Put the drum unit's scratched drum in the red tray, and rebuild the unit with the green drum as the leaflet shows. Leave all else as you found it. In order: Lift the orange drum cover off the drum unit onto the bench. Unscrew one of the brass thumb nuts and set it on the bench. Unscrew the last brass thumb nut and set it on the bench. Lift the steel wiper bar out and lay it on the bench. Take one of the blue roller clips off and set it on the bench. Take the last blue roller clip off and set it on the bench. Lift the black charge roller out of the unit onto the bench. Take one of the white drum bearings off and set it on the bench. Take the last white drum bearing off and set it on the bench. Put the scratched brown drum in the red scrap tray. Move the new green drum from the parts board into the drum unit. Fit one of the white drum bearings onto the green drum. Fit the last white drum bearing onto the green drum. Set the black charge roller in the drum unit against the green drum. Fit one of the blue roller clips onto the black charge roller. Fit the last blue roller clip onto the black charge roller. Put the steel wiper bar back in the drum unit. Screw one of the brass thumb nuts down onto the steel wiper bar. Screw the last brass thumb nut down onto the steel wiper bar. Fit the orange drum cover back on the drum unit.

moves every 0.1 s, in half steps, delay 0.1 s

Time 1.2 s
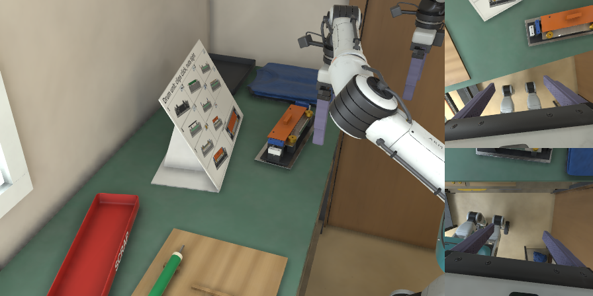C533 R631640537500600500547500588128e702593554 L565646491500600500547500588128e558590417

hold
R500496500 L500494500
R500482500e500482500 L500482500e500482500
R500466500e500466500 L500466500e500464500
R500454500e500456500 L500454500e500456500
R500448500e500452498 L500448500e502454502
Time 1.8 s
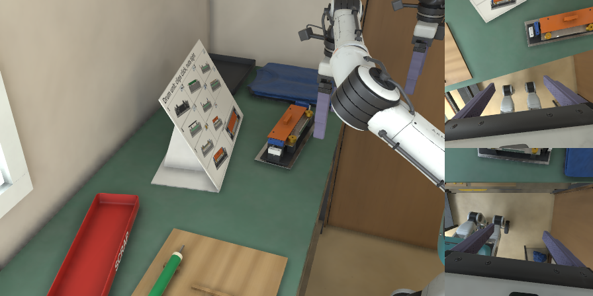C533 R631636537500600500547500588128e702589553 L565642491500600500547500588128e558586417

R500450500e500452498 L500450500e502456502
R500456500e500458500 L500458500e500458500
R500460500e500460500 L500462500e500460500
R500462500e500460500 L500462500e500460500
R500468500e500464502 L500466500e498462500
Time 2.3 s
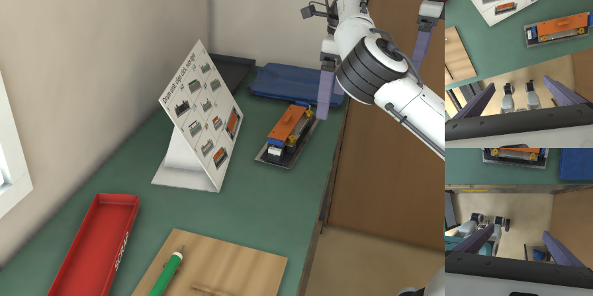C533 R631622537500600500547500588128e702577553 L565628491500600500547500588128e558574417

R500482500e501474504 L500480500e496472499
hold
R500500500
hold
hold
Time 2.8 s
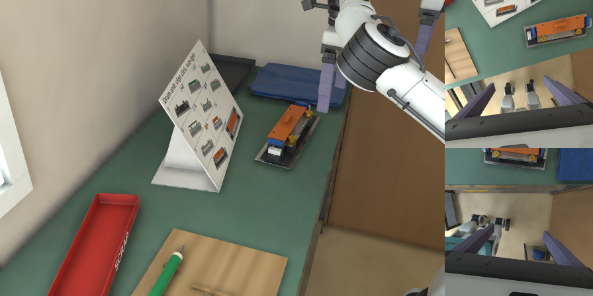C533 R631619537500600500547500588128e702571554 L565624491500600500547500588128e558568417

hold
B501500497
B503500490
B506500479
L500500502 B509500467
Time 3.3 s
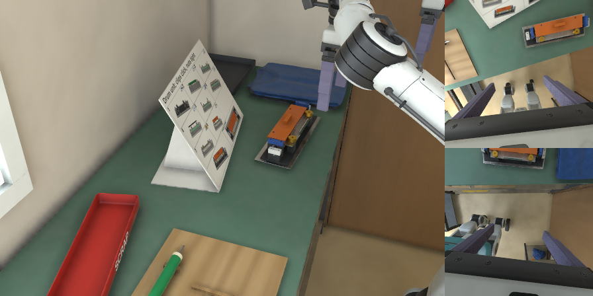C533 R633619538500600500549500587128e703571553 L565624493500600500548500587128e557568418

B511499456
R502500502 L502500502 B514499447
B516499439
B518499433
B519499428
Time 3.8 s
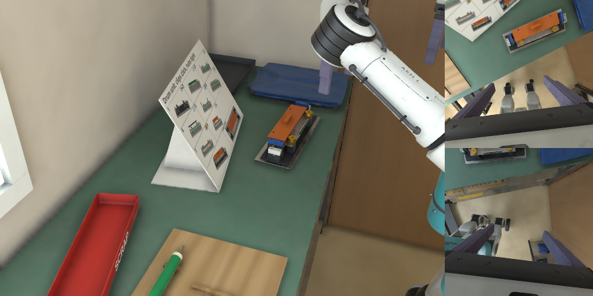C533 R648619545500600500564500576128e718572547 L573624514500600500564500577128e551568440

B520499424
B521499422
B521498422
L500500502 B521498423
B519499426
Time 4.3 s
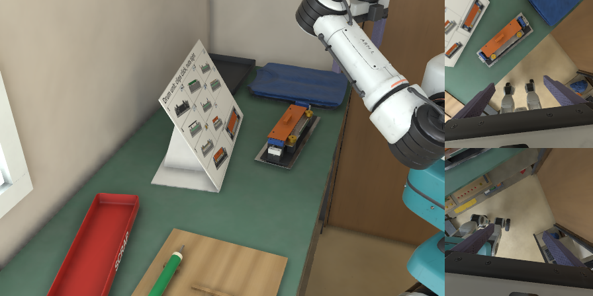C533 R672619549500600500584500555128e740572531 L592624541500600500584500555128e550568476

B518499431
B516499438
B515499446
B512499455
L498500498 B509500465
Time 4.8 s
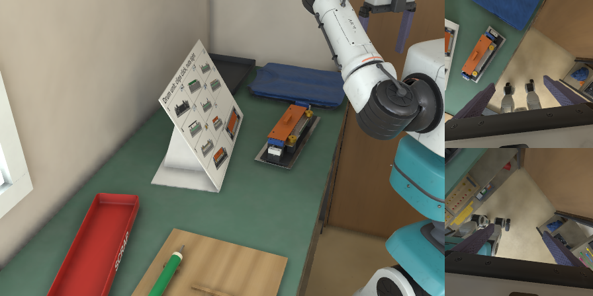C533 R693619547500600500594500533128e755572513 L613624558500600500594500534128e557568506

B506500476
B503500487
R496500501 L498500500
R498500500
hold
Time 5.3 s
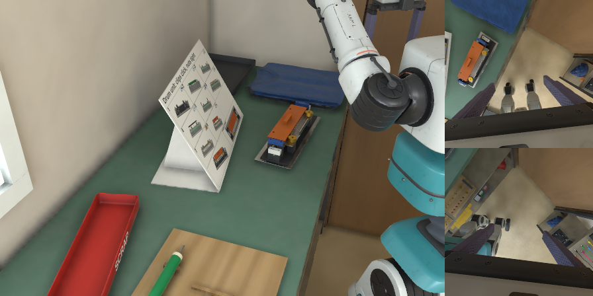C533 R697619546500600500596500527128e758571506 L618624562500600500596500528128e560568515

hold
hold
L488504500500502500460
L472510500500504500460
L445520500500508500460
L425528498500512500460
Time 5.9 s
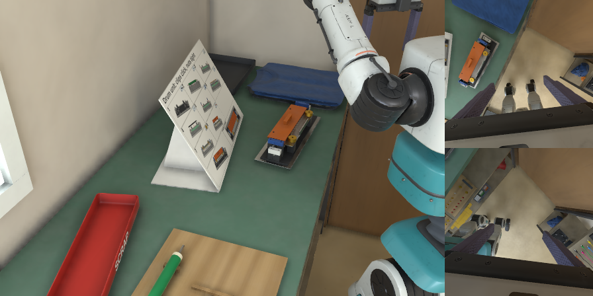C533 R698619546500600500596500527128e758571506 L616625562500600500597500526122e557569515

L409532497500518500460
L403534498500522500460e423522472
L401536498498526500473e429522470
L401536498498528502500
L400536496500528502500
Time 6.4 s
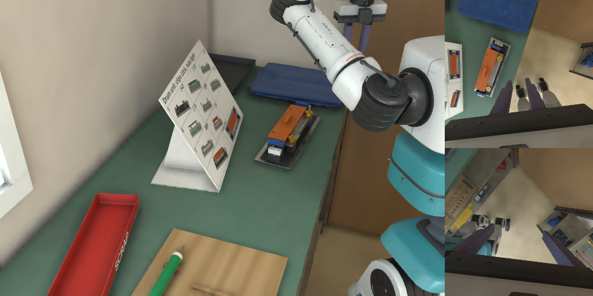C533 R697619546500600500596500527128e758571506 L591634561501600500600499509034e538575509

L400536496500528500500
L401538498500528500500
L401540500500528502500e455526464
L411552498498528502500e461526467
L427568498498528500500e466536473
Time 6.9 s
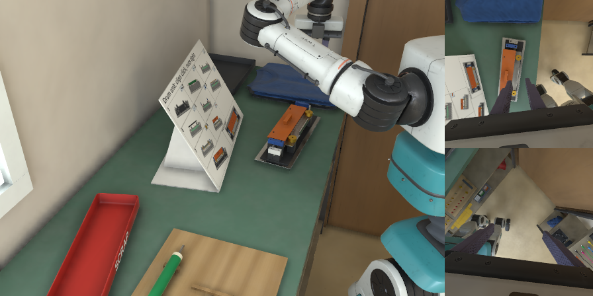C533 R697619546500600500596500527128e758571506 L564644561500600500598500482034e521584499

L451586499500526500500e475540483
L476596499500522502500
L492590499500516502500
L498578500502512500500
L500554502502508500500
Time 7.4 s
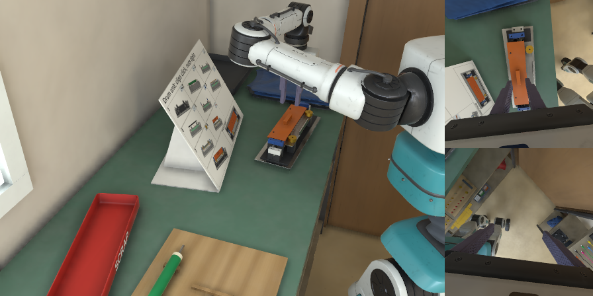C533 R697619546500600500596500527128e758571506 L553667561500600499592500461034e516595496

L500530500
L502512500
L500504500
hold
hold
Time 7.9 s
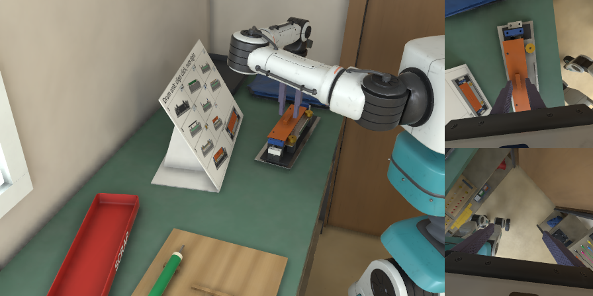C533 R697619546500600500596500527128e758571506 L553675561500600500590500457034e515599496

L498512500
L498524498
L498524498
L500516500
hold
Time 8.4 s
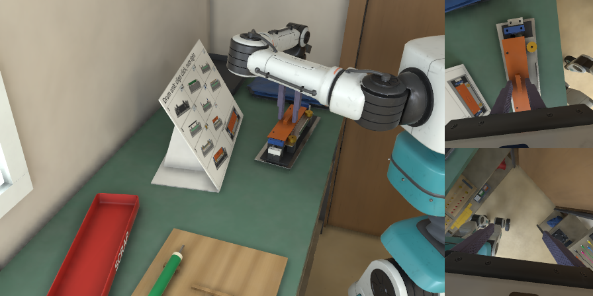C533 R697619546500600500596500527128e758571506 L552679561500600500590500457034e515600496

hold
L500500500500500500466
hold
hold
hold
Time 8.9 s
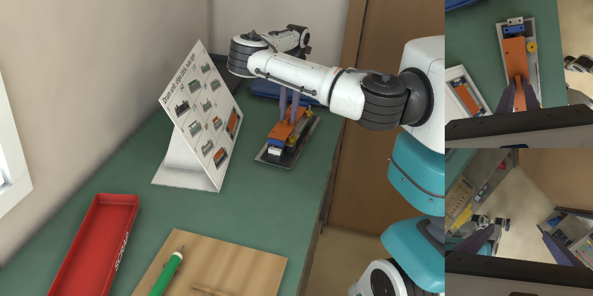C533 R697619546500600500596500527128e758571506 L552680561500600500590500457012e515601496

hold
hold
hold
hold
hold
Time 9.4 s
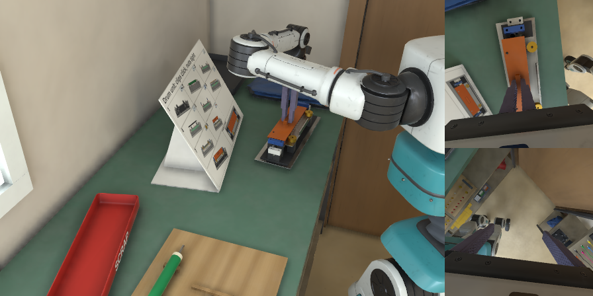C533 R697619546500600500596500527128e758571506 L552680561500600500590500457010e515601496

hold
hold
hold
hold
L500474500e500484498
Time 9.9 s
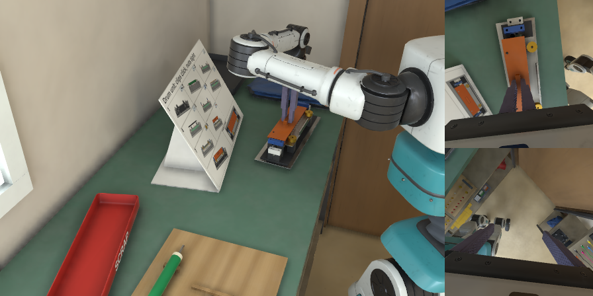C533 R697619546500600500596500527128e758571506 L552680561500600500590500457010e515601496

L500450500e499472496
L500458500
L500486500
hold
hold
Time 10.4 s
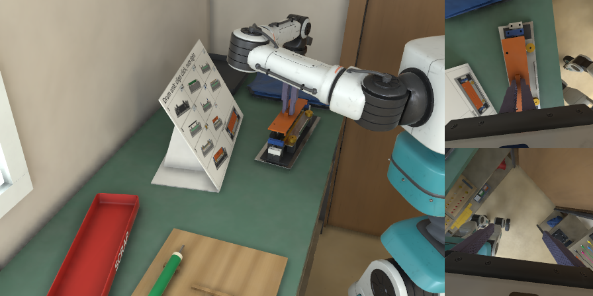C533 R697619546500600500596500527128e758571506 L552673561500600500590500457010e515597496

L505492491
L509486479500500498500
L518484453499496494500
L526488430497494492500
L534494412495494491500
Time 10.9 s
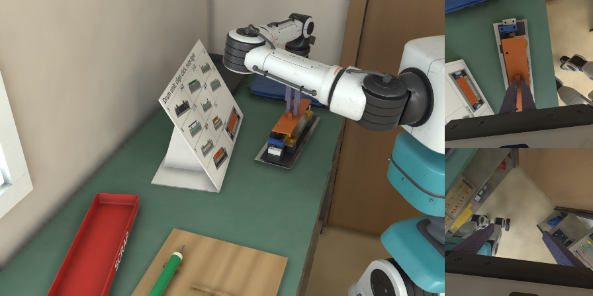C533 R697619546500600500596500527128e758571506 L555670553503600500591497459010e513596492

L541500403492492487500e470500448
L541506403492492485500
L538516410494492487500
L530538429494494489500
L520558457495496493500
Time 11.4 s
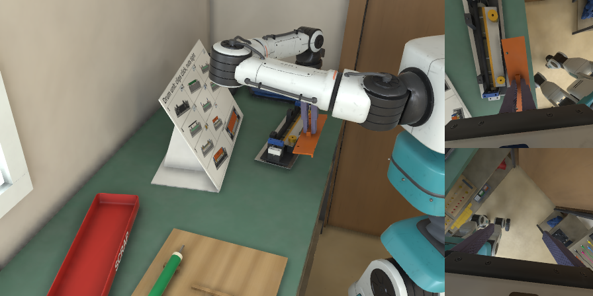C533 R697619546500600500596500527128e758571506 L565673529513599496593486466010e505598479

L509576480
L501580494e501526506
L500564498500500498500
L500542500
L500526500
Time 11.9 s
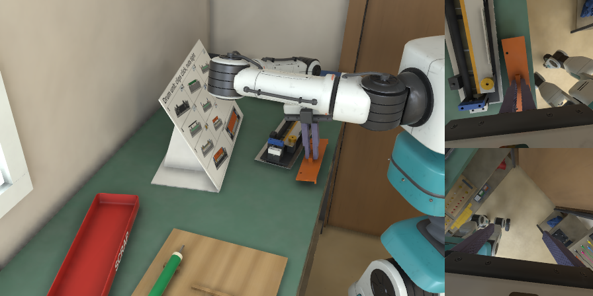C533 R697619546500600500596500527128e758571506 L567691525516598493593482467010e504605477

L500518500
L500510500
hold
hold
L500500500500500500510
L500498500
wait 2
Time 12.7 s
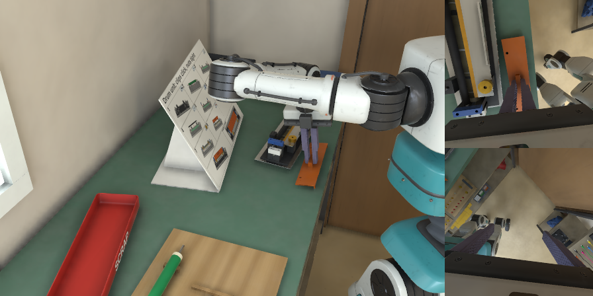C533 R697619546500600500596500527128e758571506 L567694525516598494593482467010e505607478

hold
hold
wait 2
L498486500
L498470500500502500500
L500452500504520501500
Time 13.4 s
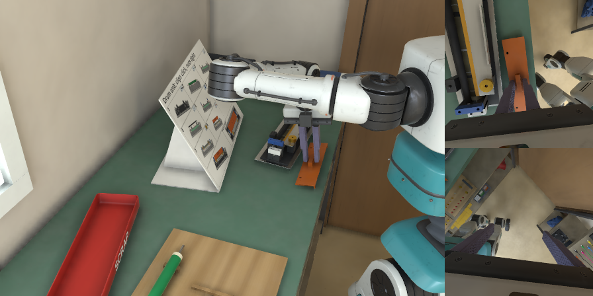C533 R697619546500600500596500527128e758571506 L567691525516598494593482467020e504607478

L498442502508542503500
L495448505510564503500e500474500
L491460507512580502513e503478504
L487468510513588504500e500484502
L482474515513588504500e503490504
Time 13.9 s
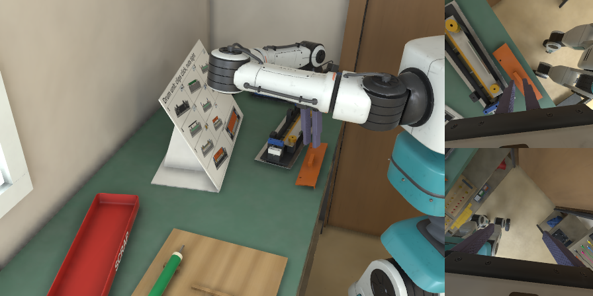C533 R697619546500600500596500527128e758571506 L565679526512599496563489423020e504601477

L478482519511588505500e503494506
L477488521509588505500e505494509
L475494524509590507500e503496508
L471500524507588507500e501498504
L467504527505586507500e503498508
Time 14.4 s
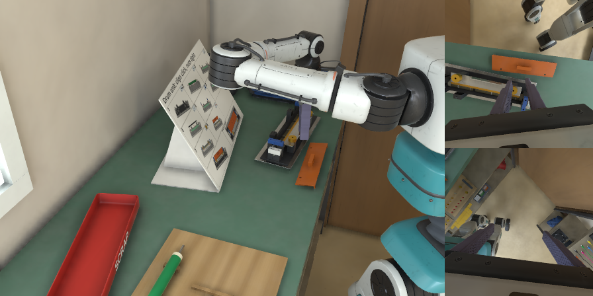C533 R698619546500600500596500527128e758571506 L559675532504600499485499401033e505599478

L467508527505582505500
L478512519503558504500
L489516510503530504500
L497510505502512502500
hold
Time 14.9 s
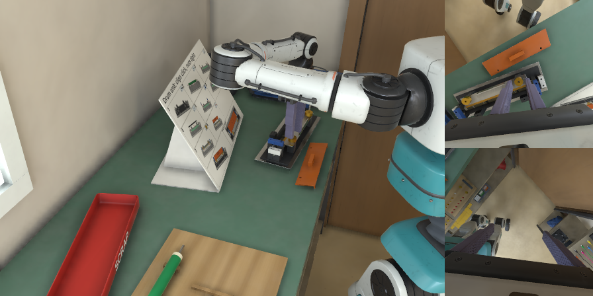C533 R697619546500600500596500527128e758571506 L553678537500600500437500422033e505600480

hold
hold
L500508500
L500516500
L500522500
L498524500
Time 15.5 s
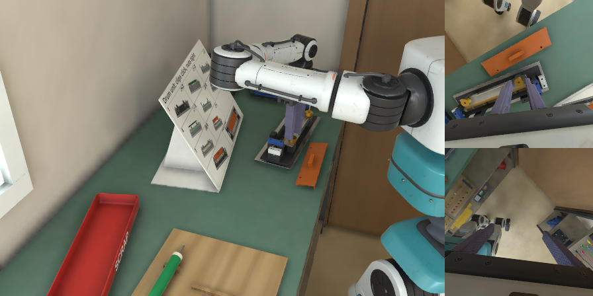C533 R698619546500600500596500527128e758571506 L553679537500600500437500422033e505601480

L498518500
L500510500
hold
hold
L500500500500500500466
